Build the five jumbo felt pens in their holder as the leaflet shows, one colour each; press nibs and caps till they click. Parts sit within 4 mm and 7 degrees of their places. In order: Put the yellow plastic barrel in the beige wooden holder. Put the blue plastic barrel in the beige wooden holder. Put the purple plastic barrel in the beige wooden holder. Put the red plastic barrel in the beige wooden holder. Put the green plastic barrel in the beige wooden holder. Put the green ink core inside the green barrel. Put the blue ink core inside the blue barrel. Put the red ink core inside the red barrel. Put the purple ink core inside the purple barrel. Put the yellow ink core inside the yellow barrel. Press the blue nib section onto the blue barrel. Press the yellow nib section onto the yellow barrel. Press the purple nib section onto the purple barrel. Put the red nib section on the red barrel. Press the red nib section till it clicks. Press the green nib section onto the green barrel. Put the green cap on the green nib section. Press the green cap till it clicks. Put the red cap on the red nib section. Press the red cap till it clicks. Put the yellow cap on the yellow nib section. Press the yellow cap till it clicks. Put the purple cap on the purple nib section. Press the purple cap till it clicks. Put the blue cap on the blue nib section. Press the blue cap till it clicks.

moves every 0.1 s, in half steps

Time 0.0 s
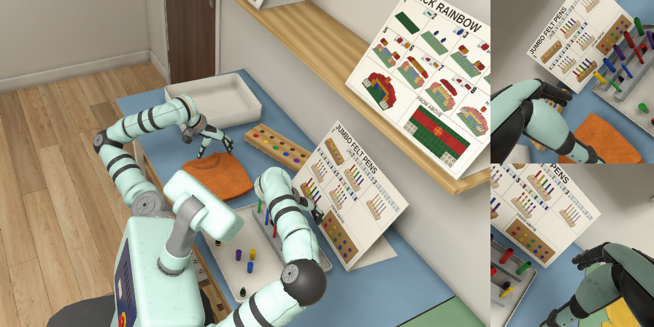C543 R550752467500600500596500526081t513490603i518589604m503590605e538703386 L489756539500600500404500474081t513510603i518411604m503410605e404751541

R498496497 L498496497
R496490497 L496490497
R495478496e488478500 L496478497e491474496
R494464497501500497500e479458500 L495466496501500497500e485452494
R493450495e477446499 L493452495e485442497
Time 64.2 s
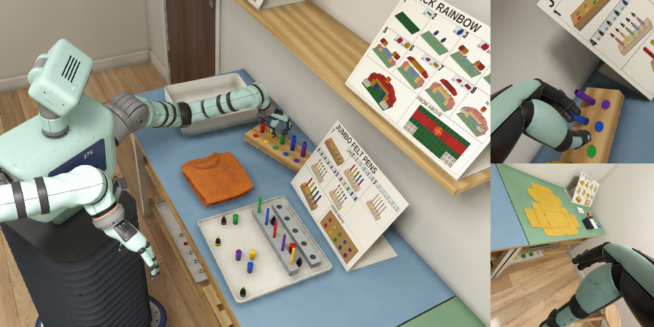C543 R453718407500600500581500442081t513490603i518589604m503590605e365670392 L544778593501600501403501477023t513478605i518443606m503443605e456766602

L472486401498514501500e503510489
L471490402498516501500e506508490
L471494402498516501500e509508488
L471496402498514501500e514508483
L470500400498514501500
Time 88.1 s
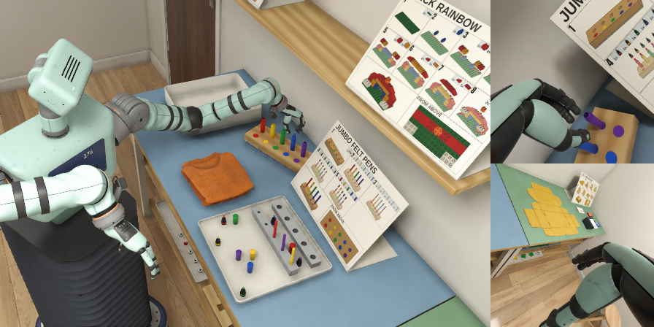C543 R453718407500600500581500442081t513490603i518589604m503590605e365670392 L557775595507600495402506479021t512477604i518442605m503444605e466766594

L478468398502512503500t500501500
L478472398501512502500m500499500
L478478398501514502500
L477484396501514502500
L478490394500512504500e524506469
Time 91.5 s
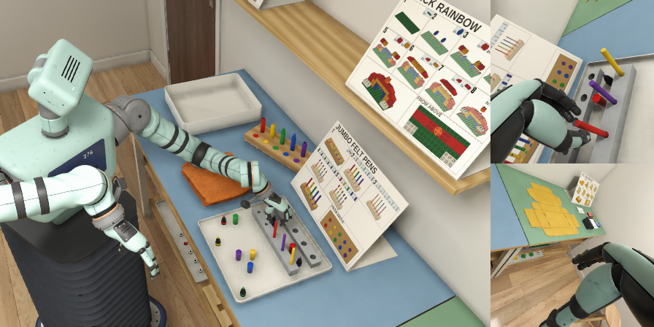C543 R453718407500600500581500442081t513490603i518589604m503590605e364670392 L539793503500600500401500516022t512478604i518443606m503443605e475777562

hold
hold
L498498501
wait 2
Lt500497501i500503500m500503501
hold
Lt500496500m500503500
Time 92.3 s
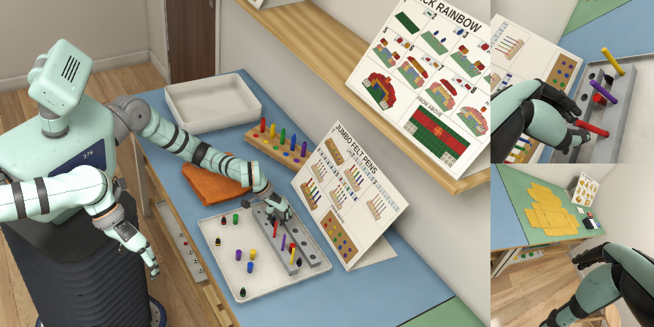C543 R453718407500600500581500442081t513490603i518589604m503590605e364670392 L539793503500600500401500516019t512477605i518445606m503445606e475777563

Lt501494500i500503500m500505499
Lt501494500i500503500m500505499
Lt501494500i500503500
Lt501495499i500504499m500504498
Li500504499m500505498
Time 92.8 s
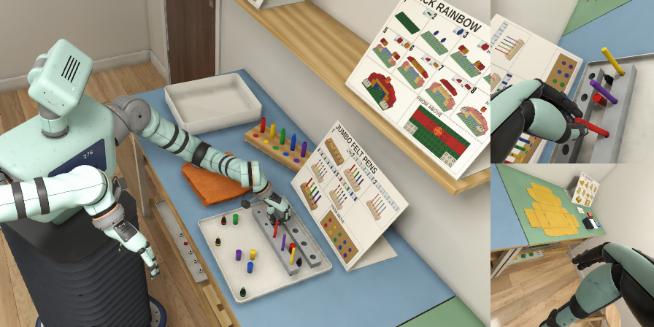C543 R453718407500600500581500442081t513490603i518589604m503590605e364670392 L539793503500600500401500516006t513469605i518449606m503451605e475777563

Li500504499
Lt500497499m500504499
Lt500495498m500504499
Lt500493498
L498494501t499493499
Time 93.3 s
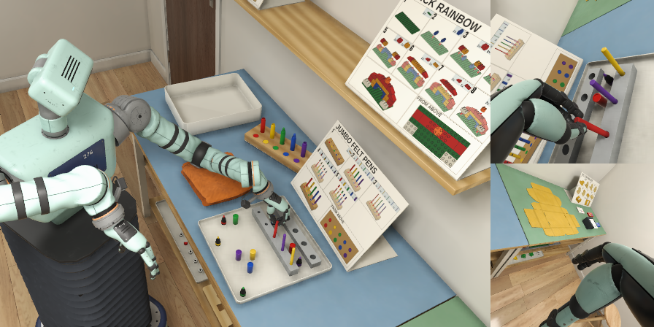C543 R453718407500600500581500442081t513490603i518589604m503590605e364670392 L539793503500600500401500516001t513467604i518450605m503457602e475777563

L498486501t499495499
L497474499
L497464499
L498456501
L498460501
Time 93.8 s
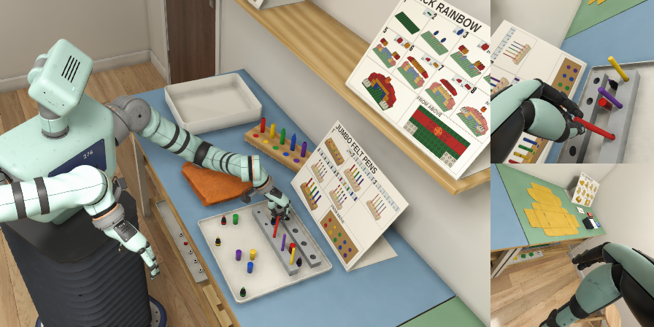C543 R453718407500600500581500442081t513490603i518589604m503590605e364670392 L539786503500600500401500516000t511466604i519450605m503458602e477776561

L498470501
L497482499
hold
hold
L497492515
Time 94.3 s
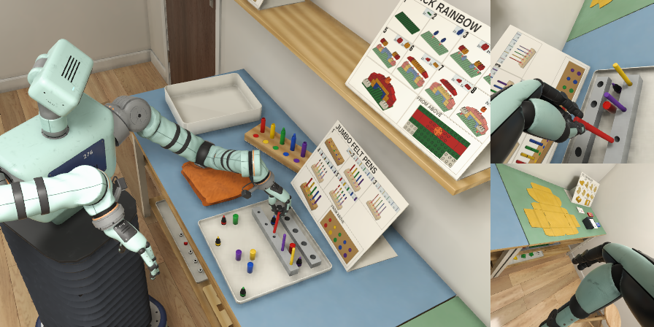C543 R453718407500600500581500442081t513490603i518589604m503590605e364670392 L539783503500600500401500516000t511466604i519450605m503458602e479775560

L498486533500498500500
L496480555500496500500
L493478575500494500500
L493478591500492500500
L494478597500492500500
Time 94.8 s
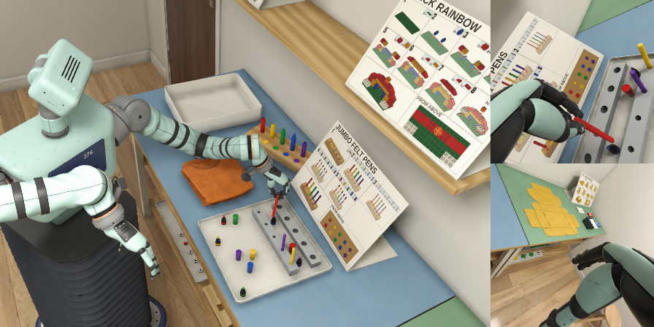C543 R453718407500600500581500442081t513490603i518589604m503590605e364670392 L539778520500600500401500512000t511466604i519450605m503458602e475774572

L494478592500486500500
L496480587501480502500
L495480590503482501500
L494480597502484499500e473494542
L494478601500486500500e472494541
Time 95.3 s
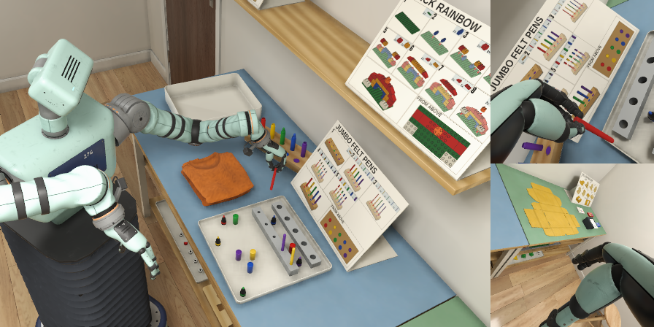C543 R453718407500600500581500442081t513490603i518589604m503590605e365670392 L538774544500600500400500499000t511466604i519450605m503458602e468771586

L492478601501486502500e474490540
L492480601503486501500e474490535
L494480600502486499500
L494478600502486499500
L494478600503486501500
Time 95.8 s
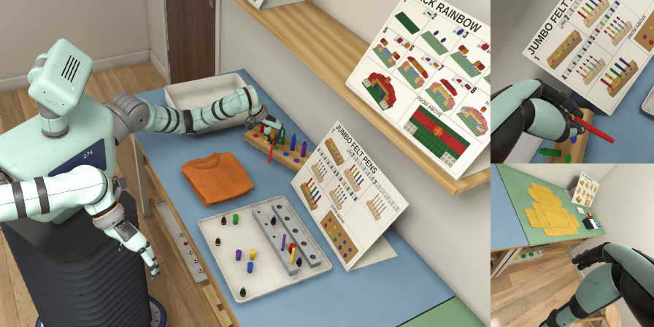C543 R453718407500600500581500442081t513490603i518589604m503590605e365670392 L536768575500600499401500484000t511466604i519450605m503458602e460769596

L494480600501486502500e484490520
L494478600500486500500e488492516
L494478600502486499500e489488517
L494478600502486499500e494484517
L494480601503486501500e497482515
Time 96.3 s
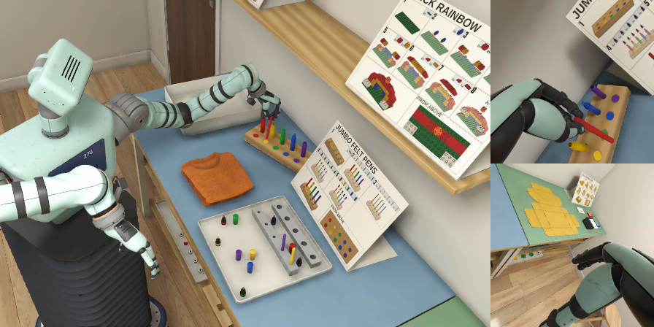C543 R453718407500600500581500442081t513490603i518589604m503590605e365670392 L535763603500600499404500472000t511466604i519450605m503458602e456765602

L494480600503486501500
L494478600502486499500
L493480598502486499500
L494486584502486499500
L496492566502488499500
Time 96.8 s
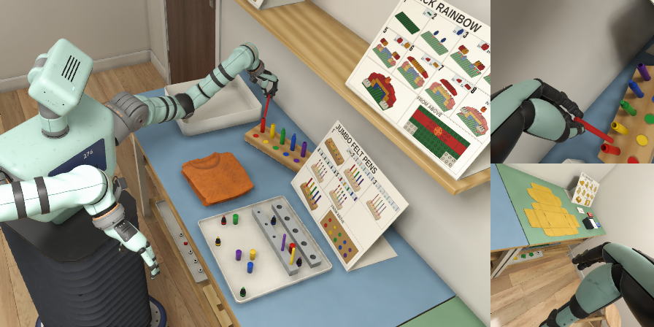C543 R453718407500600500581500442081t513490603i518589604m503590605e365670392 L534758630500600499408499460000t511466604i519450605m503458602e456758606

L496504546
L496512530
L497508515
L497500504
L497496499502498499500
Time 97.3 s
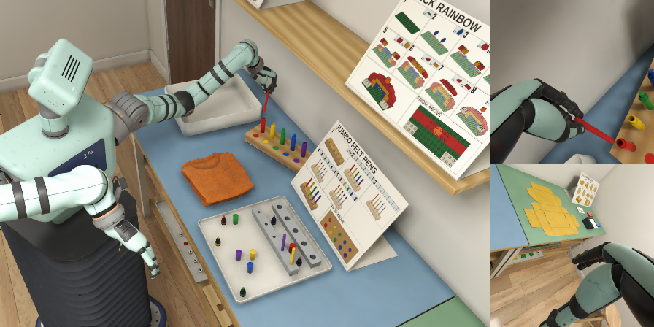C543 R453718407500600500581500442081t513490603i518589604m503590605e365670392 L534761637500600499410500457000t511466604i519450605m503458602e456757607

hold
hold
hold
hold
L496512497
L497524495
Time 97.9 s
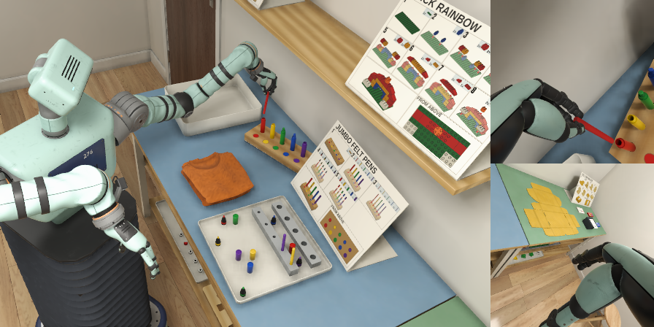C543 R453718407500600500581500442081t513490603i518589604m503590605e365670392 L534763637500600500410500457000t511466604i519450605m503458602e456758607

L497526495
L498522497
L497518499
L497512499
L497504499
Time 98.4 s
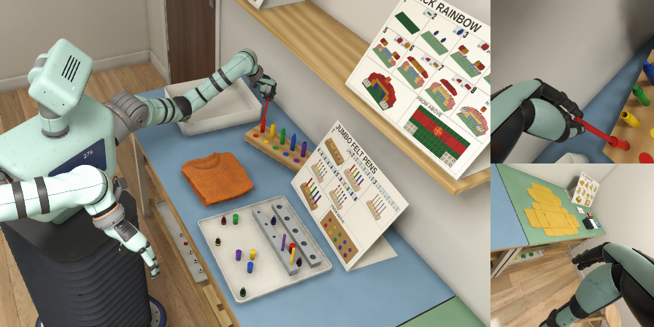C543 R453718407500600500581500442081t513490603i518589604m503590605e365670392 L534769636500600500410500457000t511466604i519450605m503458602e454762606

hold
hold
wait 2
L496510500
L493528499
L493542499
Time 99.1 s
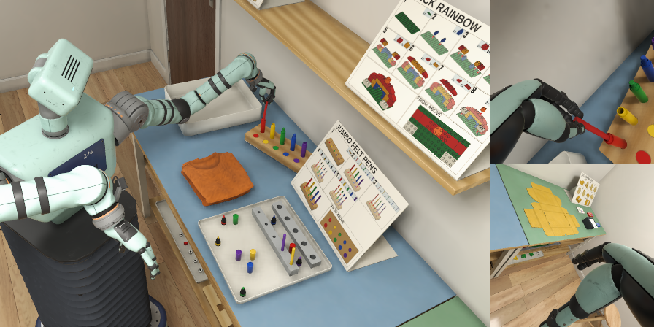C543 R453718407500600500581500442081t513490603i518589604m503590605e365670392 L534774636500600500410500457000t511466604i519450605m503458602e452764605

L492550502
L491556500
L491556500
L491544500
L494532501e495516487
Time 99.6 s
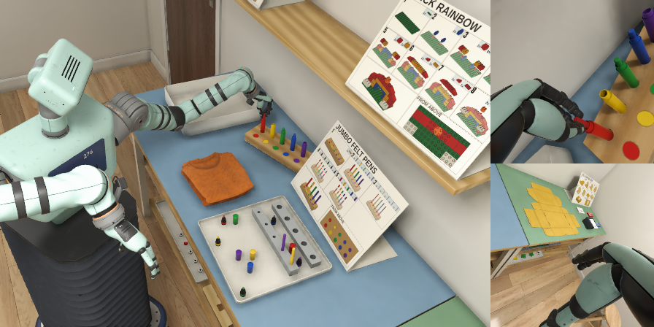C543 R453718407500600500581500442081t513490603i518589604m503590605e365670392 L532788637500600500410500457000t511466604i519450605m503458602e448771602

L496516500
hold
hold
L497496499
Lt501501500i500502499
Lt500501500i500501500
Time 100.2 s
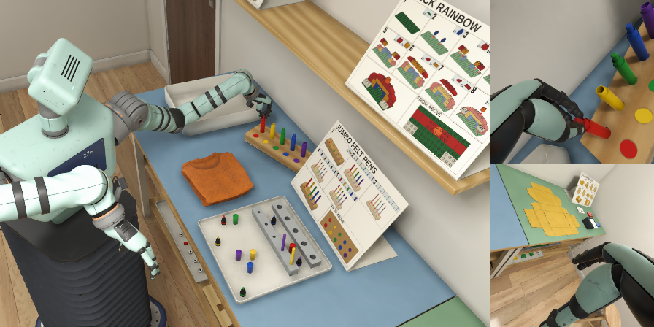C543 R453718407500600500581500442081t513490603i518589604m503590605e365670392 L532790637500600500410500457000t511467604i519450605m503458602e448772601

Li500499500m500499500
Li500498500m500498500
L497492499t500501500i500497500m500497500
L497478499t500502500i500497500m500497500
L497462495500502500500t500507500i500495500m500494501
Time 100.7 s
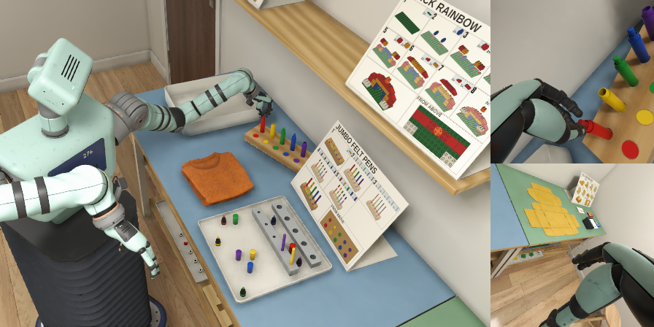C543 R453718407500600500581500442081t513490603i518589604m503590605e365670392 L532787637500600500410500457005t510469604i519447605m503455602e448771602

L501450472500504500500t501510500i500493500m500490502
L504444445500506500500t502509500i499496500m500490502
L504452420500510500500i499499500m500493502
L506462403500512500500m500496501
L507468398498512501500
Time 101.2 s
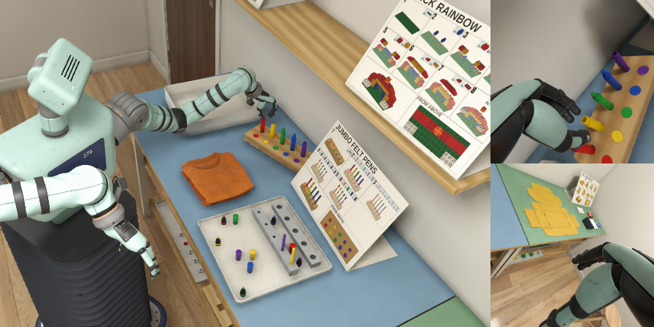C543 R453718407500600500581500442081t513490603i518589604m503590605e365670392 L534776617500600501407501464022t512478604i518443605m503444605e450771600

L507470398498512501500
L506472396498514501500
L507474393498514501500
L507480393498512501500e531502478
L507484393498512501500e534504474
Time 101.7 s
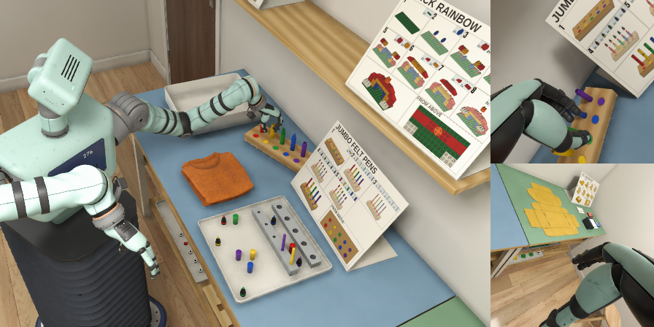C543 R453718407500600500581500442081t513490603i518589604m503590605e365670392 L536770588500600501403500475023t512478604i518443605m503443605e457772596

L507486393497514499500e534500474
L507488393497514499500e536496473
L507492393498514501500e538496470
L507494393498514501500e538496465
L507498393497514499500e537500459
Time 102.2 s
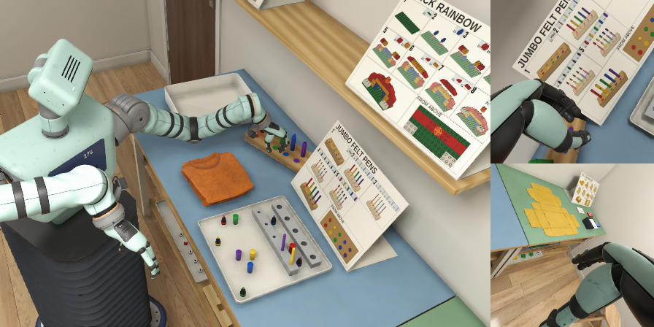C543 R453718407500600500581500442081t513490603i518589604m503590605e365670392 L539768562500600501401500487023t512478604i518443605m503443605e467771588

L507504393499514498500e536502453
L507508393500512500500e535504448
L507510393498512501500
L505512394497514499500
L506514396497514499500
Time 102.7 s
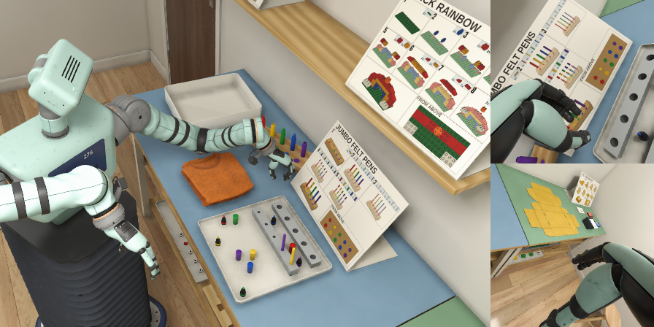C543 R453718407500600500581500442081t513490603i518589604m503590605e365670392 L542772532500600501400500499023t512478604i518443605m503443605e476772574

L506520396497514499500
L506524396497512499500
L506526396499512498500
L506530399499514498500
L506532408497514499500
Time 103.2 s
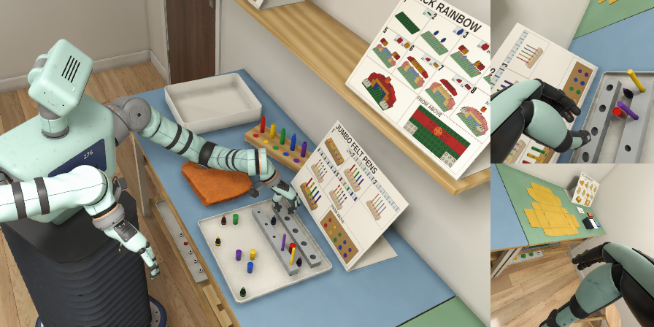C543 R453718407500600500581500442081t513490603i518589604m503590605e365670392 L544779503500600501401500511023t512478604i518443605m503443605e481772557

L506532419497512499500
L503530443
L500526470499502498500
L498516488
hold
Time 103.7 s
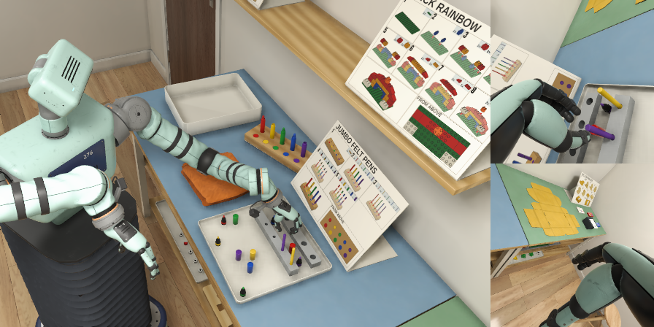C543 R453718407500600500581500442081t513490603i518589604m503590605e364670392 L545787490500600500401500516023t512478604i518443605m503443605e482773549

hold
hold
L498508501
L498518501
L498522501
L498520501
